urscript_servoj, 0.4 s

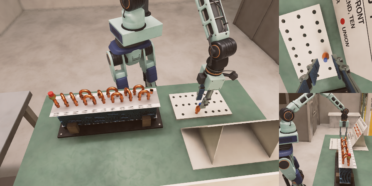R joints -14 51 -12 84 14 47 109, 597 61 110, -1 1 -100, 92 -38 -1, 40. Torso joints 430. Base. Camera 909 -430 713, -60 32 -73, 48 88 -1
servoj([-0.2435, 0.8844, -0.2125, 1.4716, 0.2379, 0.8180, 1.9027])
rq_move(182)
set_torso([0.430])
set_base([0.000, 0.000, 0.0000])

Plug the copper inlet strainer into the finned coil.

servoj([-0.2374, 0.9348, -0.2035, 1.4691, 0.2493, 0.7691, 1.8940])
